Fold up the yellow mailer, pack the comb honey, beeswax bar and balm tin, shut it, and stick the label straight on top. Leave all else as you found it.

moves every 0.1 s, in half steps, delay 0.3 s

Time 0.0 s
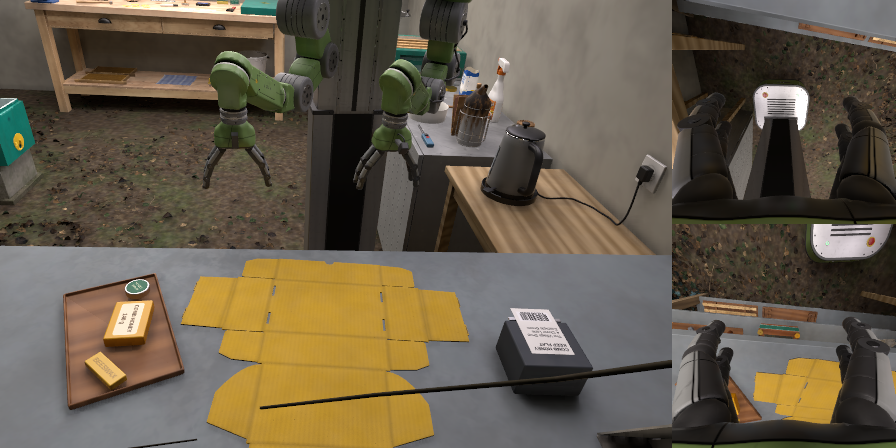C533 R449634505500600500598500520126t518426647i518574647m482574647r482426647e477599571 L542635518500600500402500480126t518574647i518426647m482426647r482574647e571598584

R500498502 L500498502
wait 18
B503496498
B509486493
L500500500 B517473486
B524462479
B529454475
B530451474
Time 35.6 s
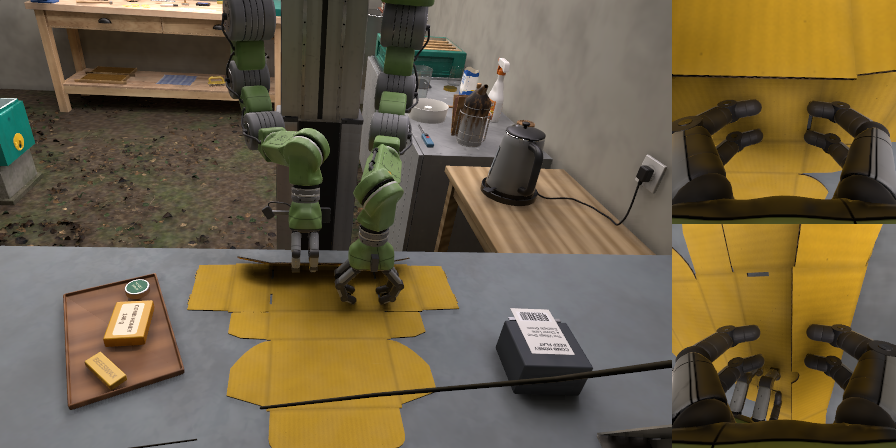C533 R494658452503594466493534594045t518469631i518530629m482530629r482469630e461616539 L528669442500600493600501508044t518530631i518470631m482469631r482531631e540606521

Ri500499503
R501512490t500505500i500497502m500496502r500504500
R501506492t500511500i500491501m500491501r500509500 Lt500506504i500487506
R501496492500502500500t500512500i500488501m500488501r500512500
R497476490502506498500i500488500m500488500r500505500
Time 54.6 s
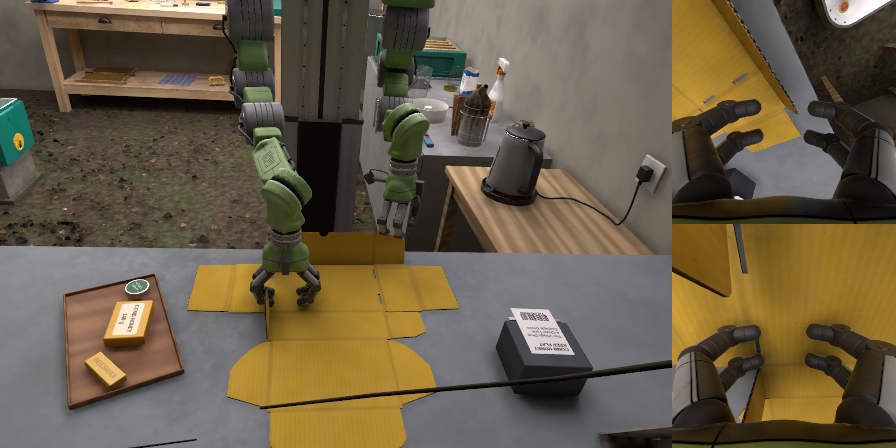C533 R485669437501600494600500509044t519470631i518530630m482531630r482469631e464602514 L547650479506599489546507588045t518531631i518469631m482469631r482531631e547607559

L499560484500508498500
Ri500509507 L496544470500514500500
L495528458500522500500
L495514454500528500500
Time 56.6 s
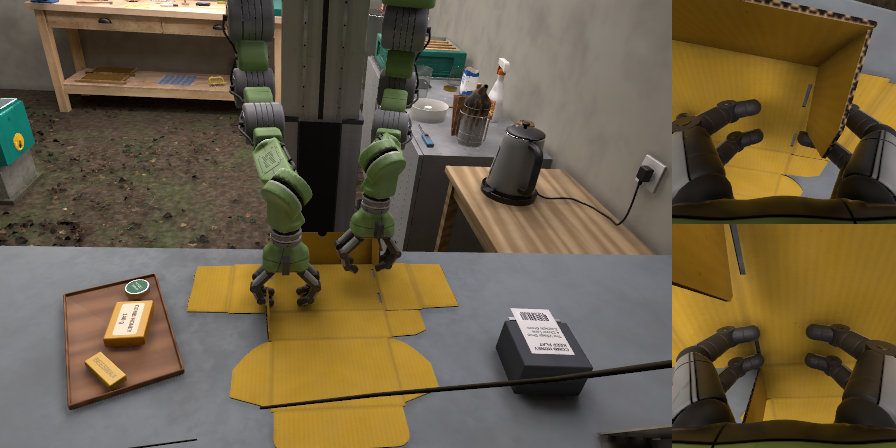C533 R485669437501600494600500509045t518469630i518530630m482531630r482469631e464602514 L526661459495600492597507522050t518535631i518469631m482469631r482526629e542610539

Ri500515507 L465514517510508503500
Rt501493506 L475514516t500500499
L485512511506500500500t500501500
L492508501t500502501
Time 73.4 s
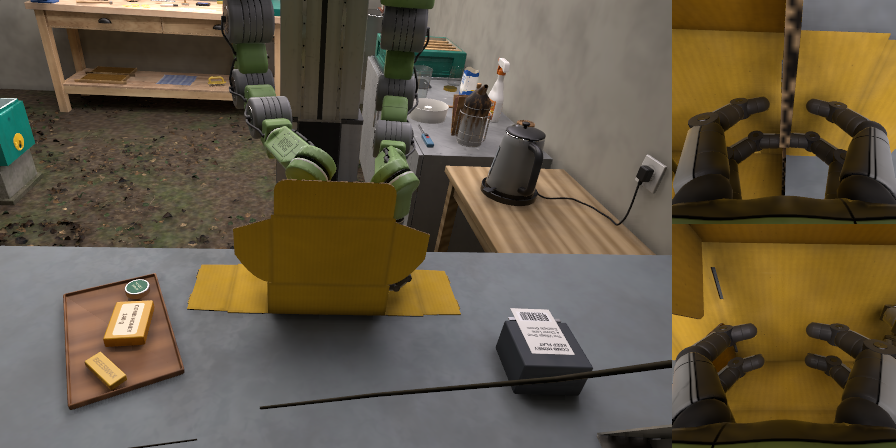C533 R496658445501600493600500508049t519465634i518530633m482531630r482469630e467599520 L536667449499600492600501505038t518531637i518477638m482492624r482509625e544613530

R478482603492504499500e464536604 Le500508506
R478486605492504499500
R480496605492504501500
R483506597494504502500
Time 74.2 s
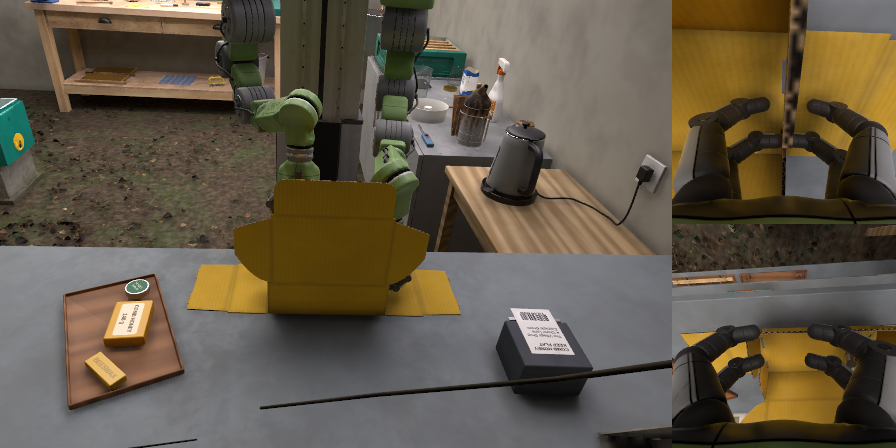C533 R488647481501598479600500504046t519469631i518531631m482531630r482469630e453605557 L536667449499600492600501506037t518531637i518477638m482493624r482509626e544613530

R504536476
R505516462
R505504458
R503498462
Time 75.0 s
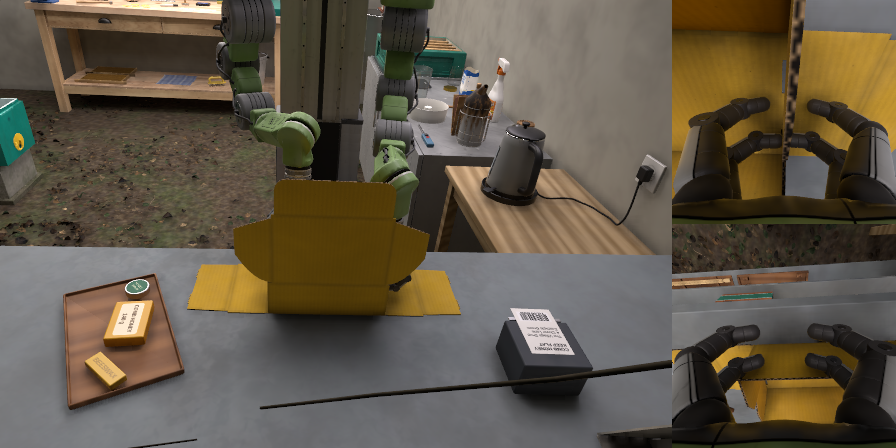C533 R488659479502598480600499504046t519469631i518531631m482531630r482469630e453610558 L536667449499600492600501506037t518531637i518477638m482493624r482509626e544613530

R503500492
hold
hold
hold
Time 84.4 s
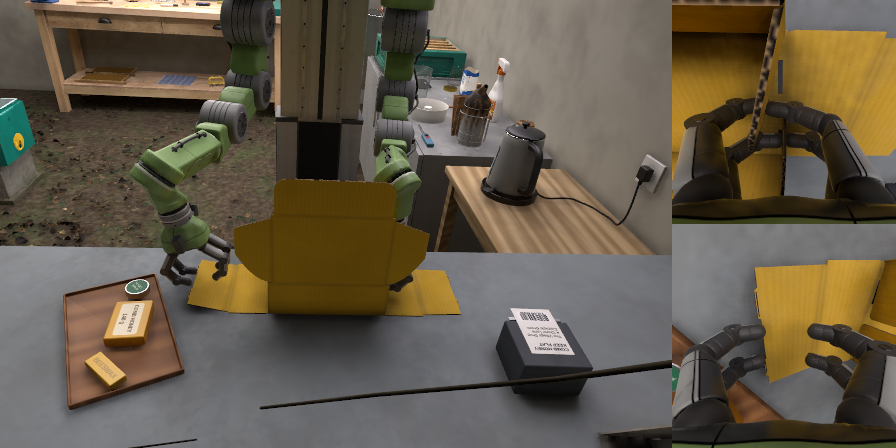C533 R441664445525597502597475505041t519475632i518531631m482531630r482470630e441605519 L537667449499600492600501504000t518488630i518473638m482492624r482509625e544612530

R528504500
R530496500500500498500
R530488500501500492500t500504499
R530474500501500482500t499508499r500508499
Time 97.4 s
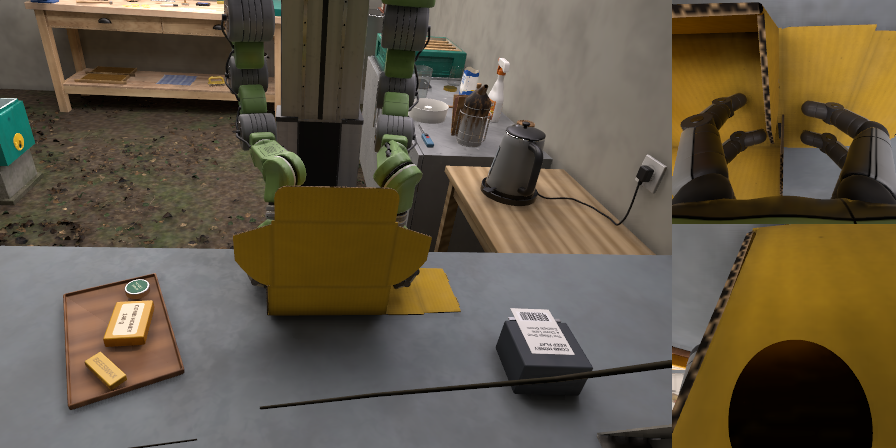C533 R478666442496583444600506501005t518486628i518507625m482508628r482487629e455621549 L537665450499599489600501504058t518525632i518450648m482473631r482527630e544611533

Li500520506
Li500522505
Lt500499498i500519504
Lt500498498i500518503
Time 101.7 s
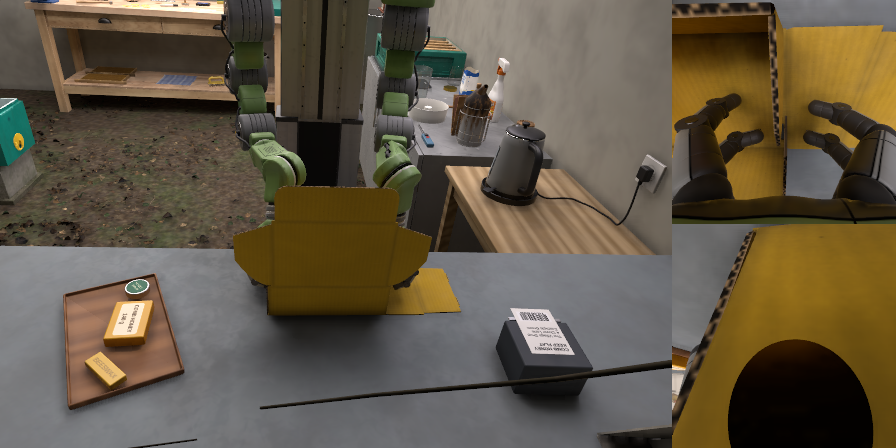C533 R478666442496583444600506501005t518486628i518507625m482508628r482487629e455621549 L537665450498599489600502504070t519532632i518446647m482470631r482530630e544611533

L506440506i500494499
L515432509502500500500i500496500
L529432510504500502500i500499500
L550450508506498506500i500502500
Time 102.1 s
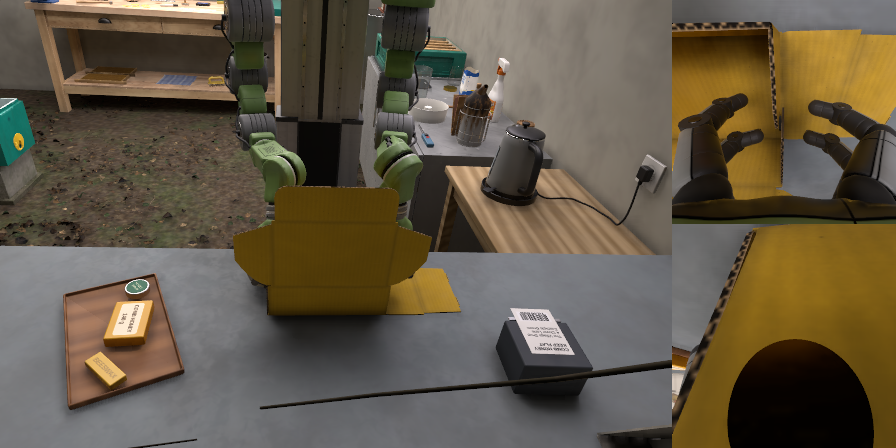C533 R478666442496583444600506501005t518486628i518507625m482508628r482487629e455621549 L538658451500599488600501504065t519532632i518451647m482470631r482530630e544609533

L572472505507498511500i500503500
L582504502509498513500i500504500
L582532500509498513500i500505500
L578556502507496511500i500505500
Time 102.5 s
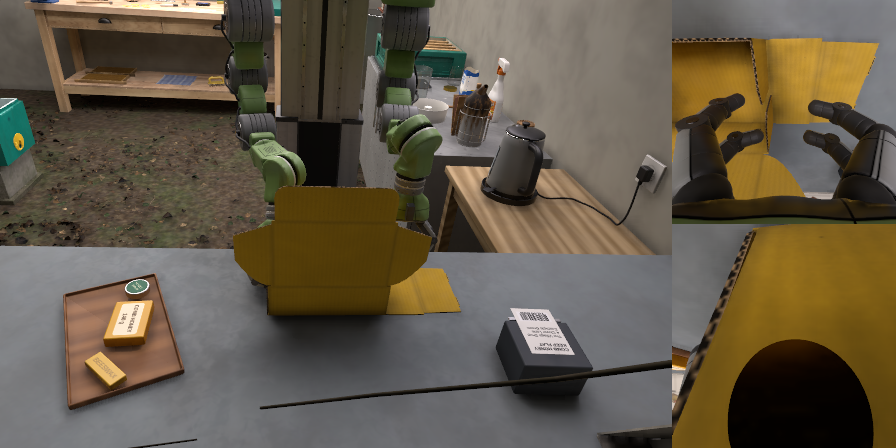C533 R478666442496583444600506501005t518486628i518507625m482508628r482487629e455621549 L545645453497599490600504505067t519532632i518449647m482470631r482530630e547603533

L572570503505498508500i500505499
L564574503503498508500i500505497
L554570502504498506500i500505495
L538558501i500504495
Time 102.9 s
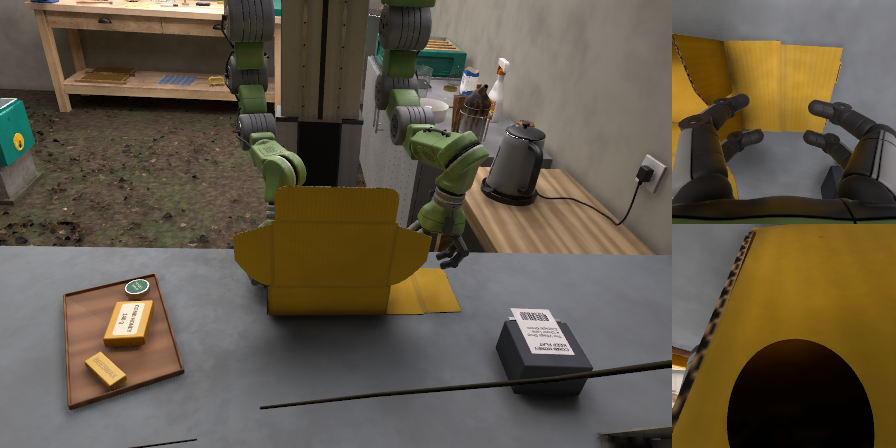C533 R478666442496583444600506501005t518486628i518507625m482508628r482487629e455621549 L562653454488599496599513507061t519532632i518454646m482470631r482530630e555603531

L520544502500498500500i500503494
L504526500i500503494
L494512498500500500500i500504494
L486506497i500504494
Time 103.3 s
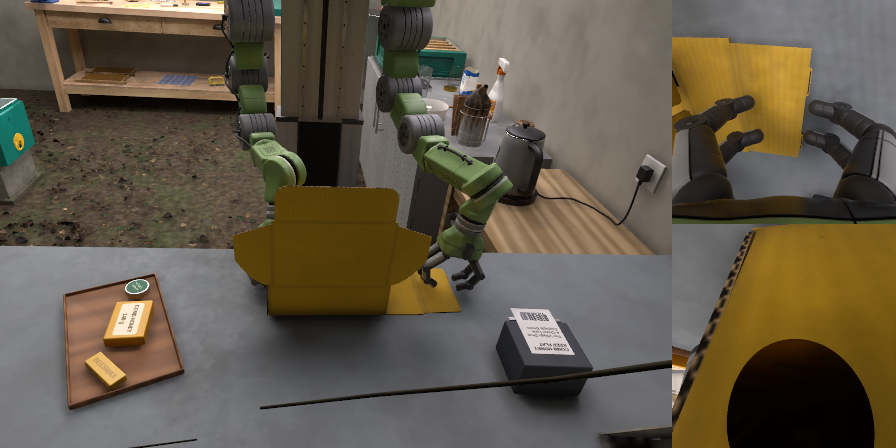C533 R478666442496583444600506501005t518486628i518507625m482508628r482486629e455621549 L572667454483599499598517508055t519532632i518461641m482470631r482530630e561607528

L484504499i500504494
L486504499t499500500i500503496
L488504499t499499499
L490504499t500499500i500501500m500501500r500498500
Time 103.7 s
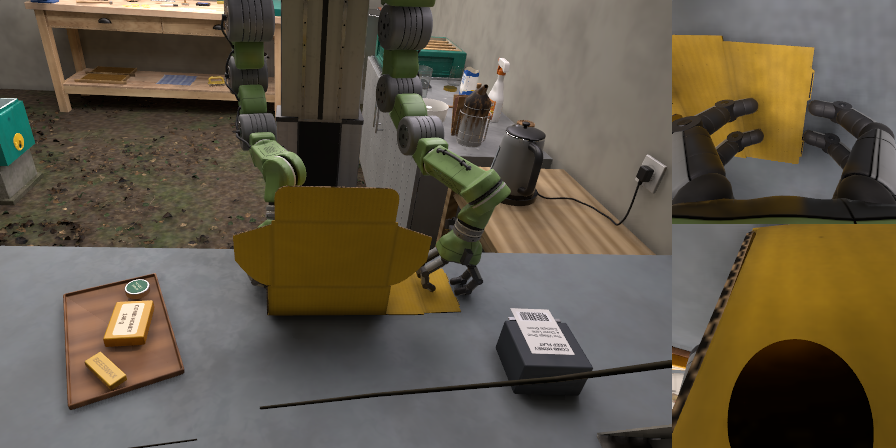C533 R478666442496583444600506501005t518486628i518507625m482508628r482486629e455621549 L571669454483599499598517508049t519532632i518466633m482470631r482530630e561608528

Re497506508 Lt500497500i500504500m500505499r500494499e498510502
Lt500495499i500505499m500506498r500492498
hold
Lr500493498
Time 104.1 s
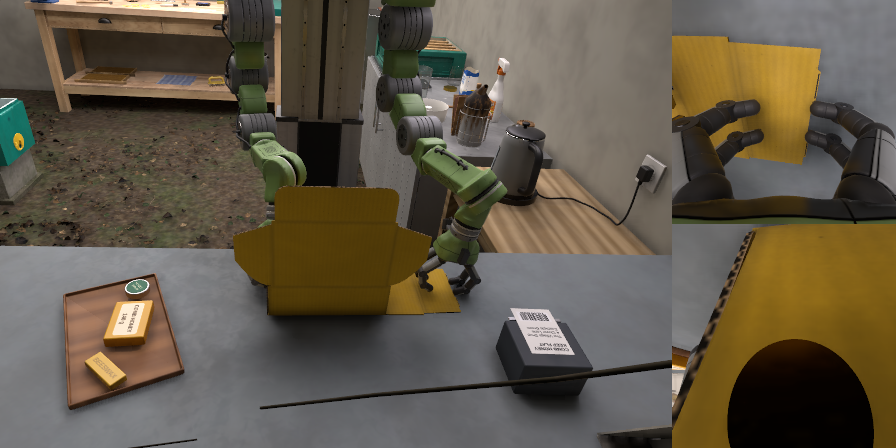C533 R478666442496583444600506501005t518486628i518507625m482508628r482486629e455621549 L570669454484599498598516509048t518533631i518469630m482470630r482532631e560608529

L490502497t500497500i500499500m500499500r500495499
L486500497t500498500i500498501m500498501r500496499
L486494497498500504500t500499500i500497501m500497501r500497499
L486488499497500508500m500497501r500497499
L486480497499500512500
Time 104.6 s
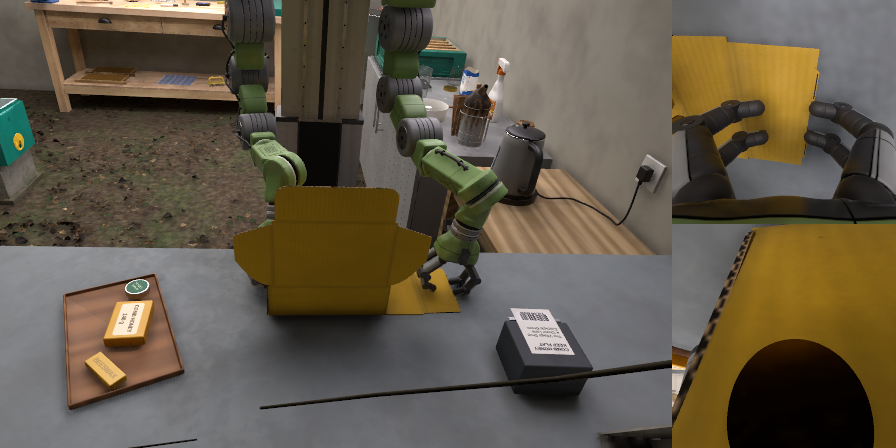C533 R478666442496583444600506501005t518486628i518507625m482508628r482486629e455620549 L570669454484599499598516509043t518532631i518473630m482475629r482531630e560609529

L486474497499502514500
L484470497499500518500t500494499i500501500m500501500r499492498
L482470497498500520500m500502500
L480474496499500518500i500502500r499491498
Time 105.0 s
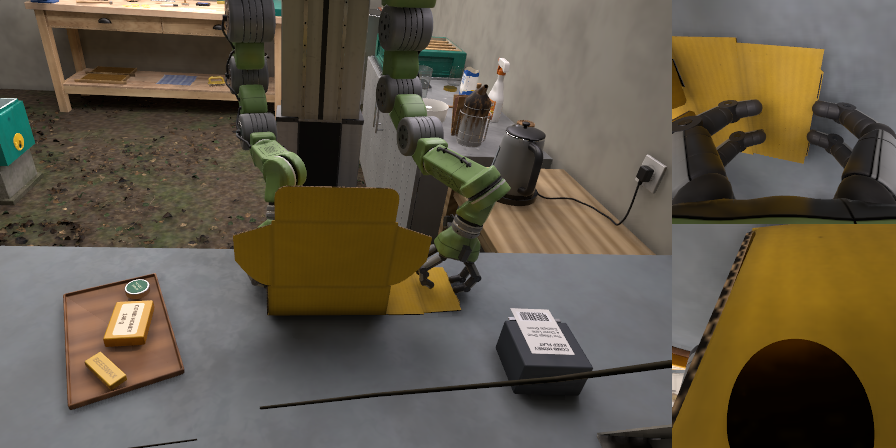C533 R478666442495583444600506501005t518486628i518507625m482508628r482486629e455620549 L569667454480598498598520509049t518536632i518471630m482472630r482535631e560608529

L478480496499500516500r499491498
L480490496499500512500i500500499
L482498497t500495500i500499500m500499500r499493499
Li500498500m500498500r499495499
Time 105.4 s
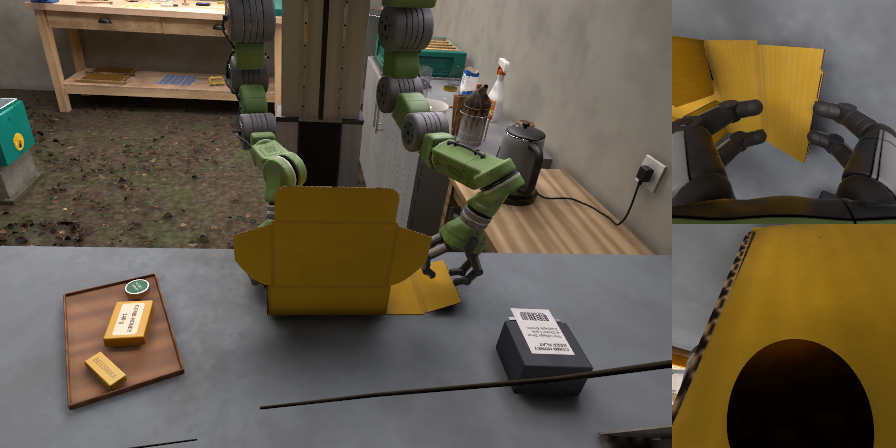C533 R478666442495583444600506501005t518486628i518507625m482508628r482486629e455620549 L568660454468595497594532508049t518536632i518471630m482473630r482535631e563605528

Lt500496501i500498501r499495500
Lr499495500
L484506499500500506500r499495499
L482502499499500510500t500495500i500501500m500501500r499493499
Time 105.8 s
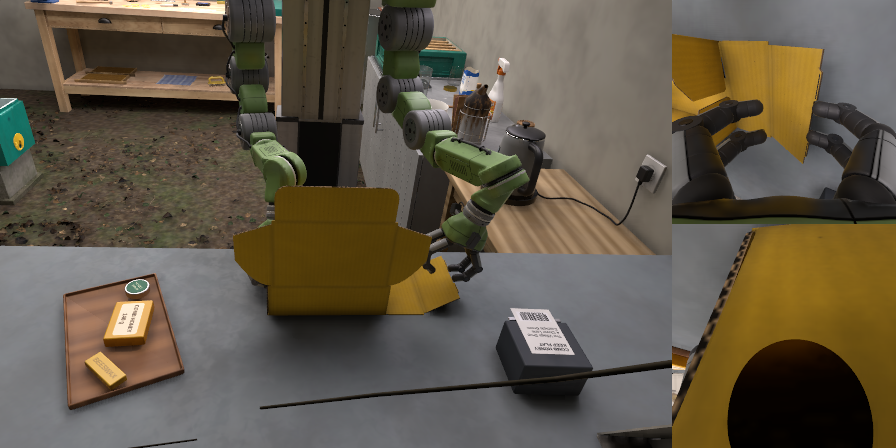C533 R478666442495583444600506501005t518486628i518507625m482508628r482486629e455620549 L567657454465594496593535508048t518536631i518471630m482473630r482534630e563604528

L484498497t500494500
L492494499500500506500r499492499
L502500500500500500500r499493499
L514514499501500492500r499496499
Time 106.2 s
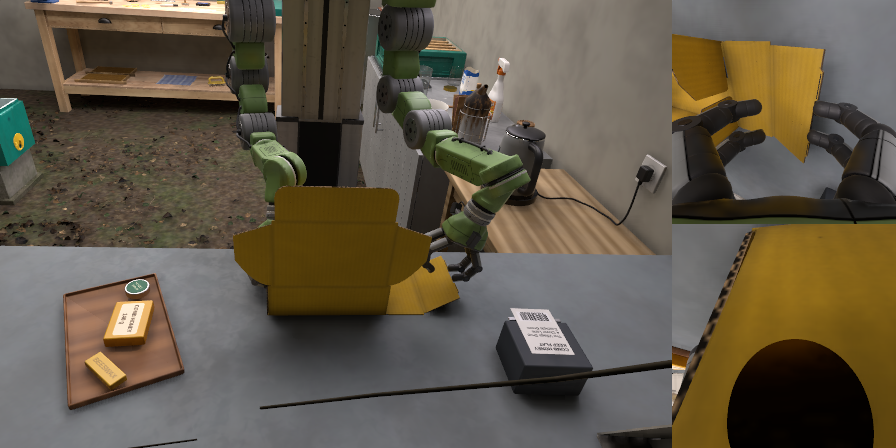C533 R478666442495583444600506501005t518486628i518507625m482508628r482486629e455620549 L567657454463593496592537508050t518537632i518470631m482472630r482535631e564603528

L520528500501500484500t500497499i500498500m500496501r500502501
L520542501501500480500r500503501
L516538501501500482500
L508520501m500499500
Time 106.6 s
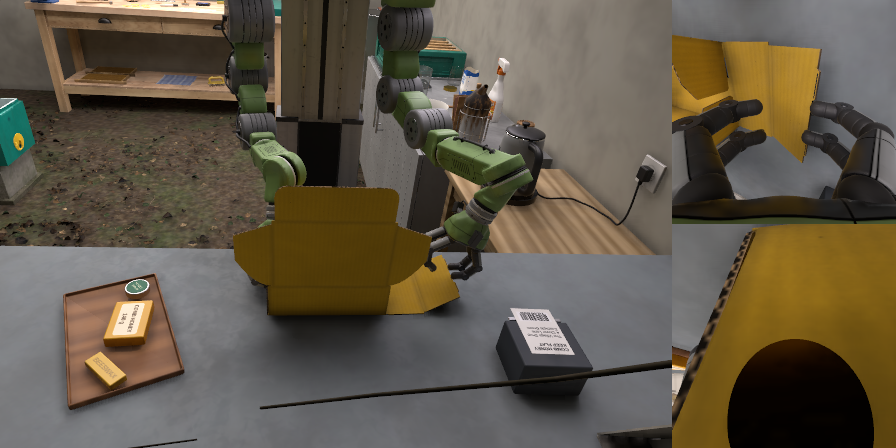C533 R478666442496583444600506501005t518486628i518507625m482508628r482486629e455621549 L568656454463593497593537508047t518533632i518471631m482473630r482528630e564603528

hold
hold
hold
R500500500500500500500
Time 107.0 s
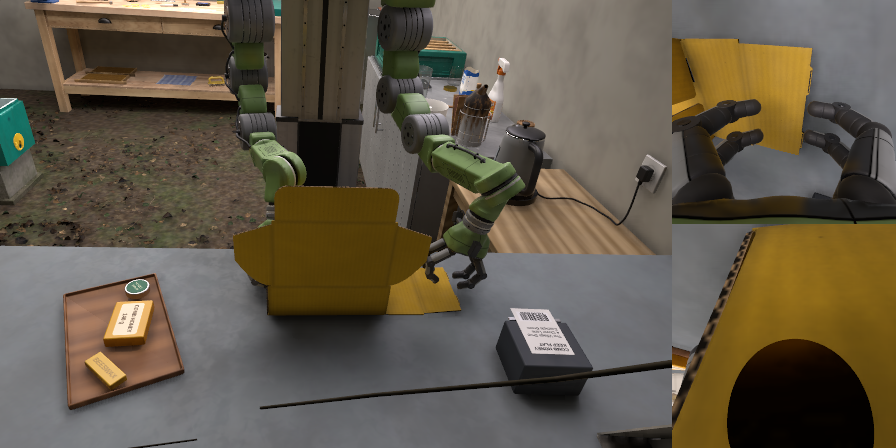C533 R478666442496583444600506501005t518486628i518507625m482508628r482486629e455620549 L572663454474597498596526508046t518531631i518469631m482469631r482531631e563606528

hold
R500502498
hold
hold
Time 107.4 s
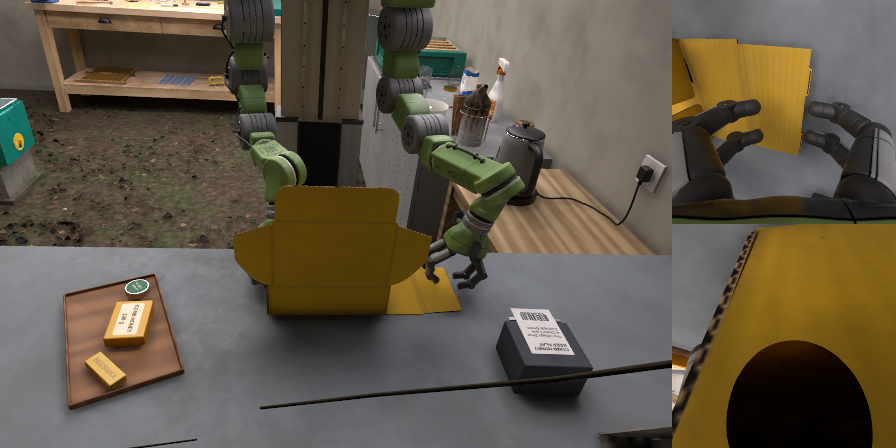C533 R478666442495583445600507502005t518486629i518507626m482508629r482487629e455620549 L572664454475597498596526508046t518531631i518469631m482469631r482531631e563606528

Re500488500 L498512502500500496500e496494498
L496526500501500492500e492500497
Re500496502 L492524499501500492500e492508497
L488516501
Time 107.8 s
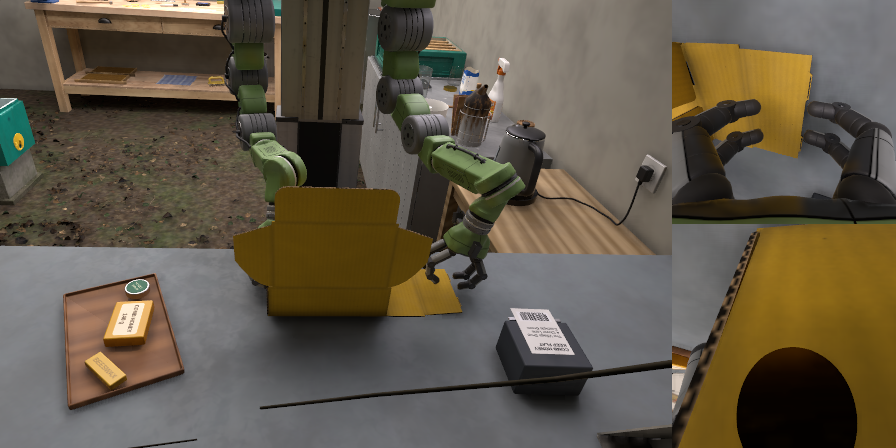C533 R478666441496583444600506502005t518486629i518507626m482507629r482486629e455620549 L572664454475597498596525508046t518531631i518469631m482469631r482531631e563607529

L478504498
L470500500
L468494500500500504500t501495499
L470488498499500508500t501492498
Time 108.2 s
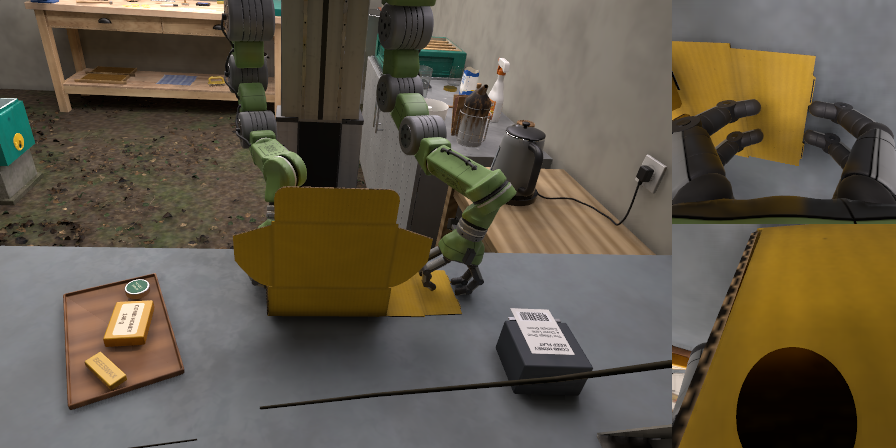C533 R478666441495583445600507502005t518486629i518507626m482507629r482486629e455619549 L571668454479598499597521508049t518534631i518469631m482469631r482531631e561607528

L474468498499500518500t501488497r500495499
L476450498496500528500t500485496r500492498
L474442498495498536500t500482495r500489497
L468442498497498538500t499480494r500495499
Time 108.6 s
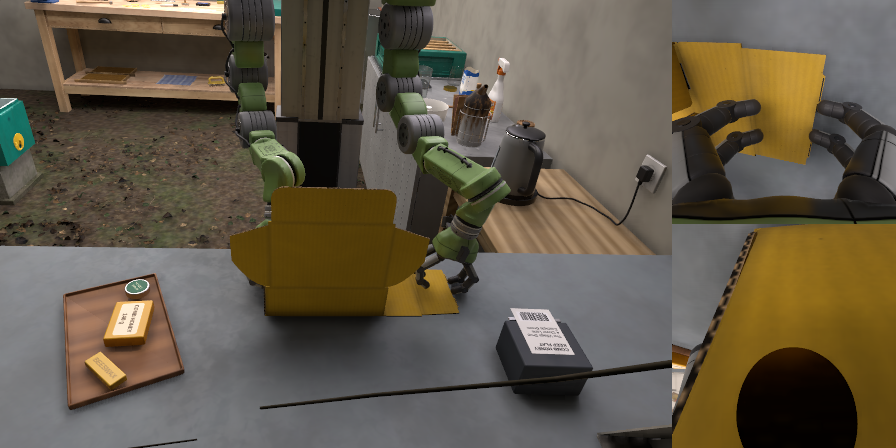C533 R477666441495583444600507502005t517485629i518506626m482506629r482486630e455619549 L567666454477597499597523508057t519542633i518469631m482469631r482538632e560607529

L462442497497500540500t499479494r500500501
L458446497497500538500t500483497r500502501
L464444497497498534500t500500502
L462444497498498532500t500508504
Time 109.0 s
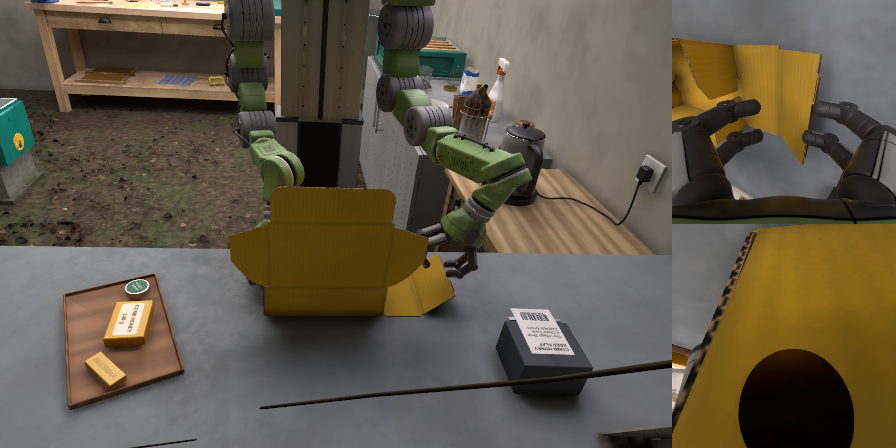C533 R476666441495583444600507502005t517485629i518506626m482506629r482485630e455619549 L565654453459591497591541507051t519536629i518469631m482469631r482529630e564601528

L458450499498500530500t500509503
L454456499498500526500t500506502
L448464498498500524500
L444468496498500522500t500501500
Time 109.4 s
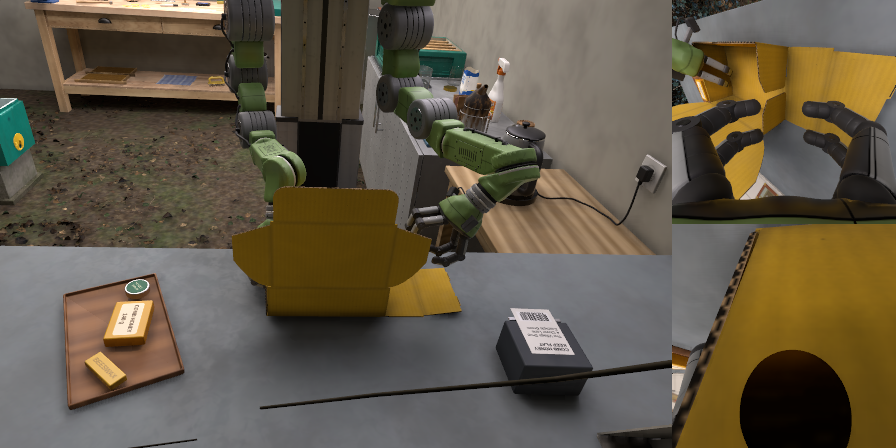C533 R478666441496583444600506502005t517486629i518507626m482507629r482486630e455619549 L554641452436577495577564506042t519527630i518469631m482469631r482531631e565596527

L440476497499502518500
L438484497499502514500
L436492497499500512500
L436496497499500510500
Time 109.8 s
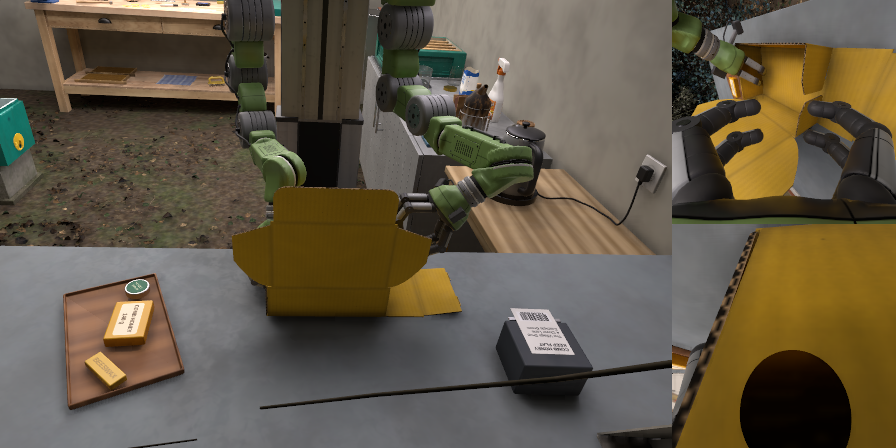C533 R478666441496583444600506502005t517486629i518507626m482507629r482486630e455619549 L543633451425566494565576505046t519531631i518469631m482469631r482531631e564594528

L436504497500500506500
L440510495
L452512498
L466508499
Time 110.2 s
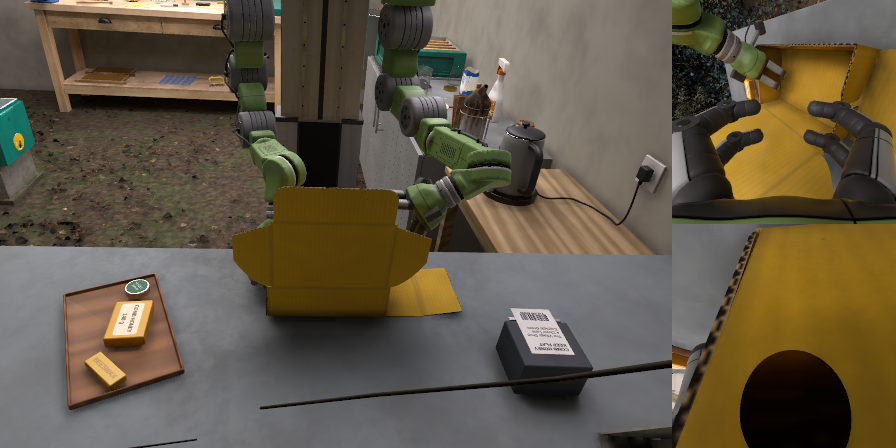C533 R478666441496583444600506502005t517486629i518507626m482507629r482486630e455619549 L531632450420560494560580505046t519531630i518469631m482469631r482531631e560595529

L482504501
hold
hold
hold
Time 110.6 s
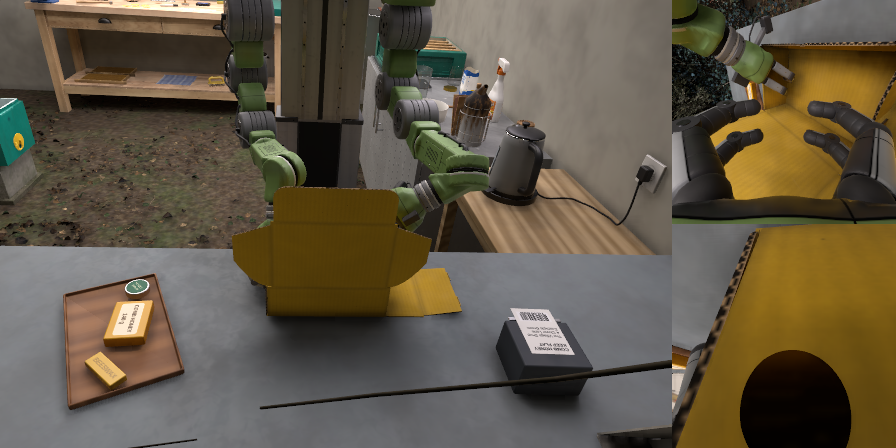C533 R478666441496583444600506502005t517486629i518507626m482507629r482486630e455619549 L520634450420559494559580505046t519531630i518469631m482469631r482531631e556598529

hold
L500498502
L500496504
hold
L500498504500500502500
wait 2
